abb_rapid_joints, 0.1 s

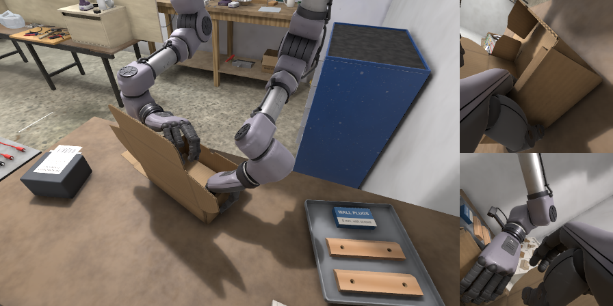R joints -18 -9 102 75 -71 -117, 337 17 158, 48 59 -65, -7 76 65, 31, tips 14 24 124, 23 70 125, 5 70 125, -11 40 66, -27 38 59. L joints -10 -8 89 34 -70 -117, 347 111 21, 37 -4 -93, 14 99 1, 4, tips 12 -39 122, 21 -57 123, 5 -58 124, -12 -60 122, -31 -62 109. Torso joints 705. Base. Camera 660 284 561, -66 -31 -69, -43 90 1
T_ROB_R: MoveAbsJ [-17.9,-8.9,102.5,75.5,-71.2,-117.3], vmax, fine, tool0;
T_ROB_R: g_MoveTo 31.1;
T_ROB_R: Set_thumb [14.5,24.0,123.7];
T_ROB_R: Set_index [22.5,70.0,125.0];
T_ROB_R: Set_middle [5.0,70.2,125.2];
T_ROB_R: Set_ring [-11.3,39.9,65.6];
T_ROB_R: Set_little [-27.1,37.8,59.0];
T_ROB_L: MoveAbsJ [-9.8,-7.6,89.2,34.5,-69.6,-116.9], vmax, fine, tool0;
T_ROB_L: g_MoveTo 3.5;
T_ROB_L: Set_thumb [11.7,-38.9,122.2];
T_ROB_L: Set_index [21.3,-56.7,123.2];
T_ROB_L: Set_middle [5.0,-58.2,124.0];
T_ROB_L: Set_ring [-11.9,-59.7,121.6];
T_ROB_L: Set_little [-31.1,-61.7,109.1];
Set_torso [705.0];
Set_base [0.0,0.0,0.0];

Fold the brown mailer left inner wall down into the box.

T_ROB_R: MoveAbsJ [-18.0,-8.6,102.6,75.9,-71.2,-117.1], vmax, fine, tool0;
T_ROB_R: g_MoveTo 31.2;
T_ROB_R: Set_thumb [14.6,23.9,123.7];
T_ROB_R: Set_index [22.7,70.0,124.9];
T_ROB_R: Set_ring [-11.4,39.9,65.8];
T_ROB_R: Set_little [-27.4,37.9,58.2];
T_ROB_L: MoveAbsJ [-9.4,-7.5,87.6,34.5,-69.0,-116.9], vmax, fine, tool0;
T_ROB_L: g_MoveTo 0.0;
T_ROB_L: Set_thumb [18.4,-62.6,111.1];
T_ROB_L: Set_index [20.5,-48.3,119.9];
T_ROB_L: Set_middle [5.0,-50.5,121.1];
T_ROB_L: Set_ring [-11.8,-55.0,120.3];
T_ROB_L: Set_little [-31.4,-62.1,109.0];
Set_base [0.0,-0.1,0.0];
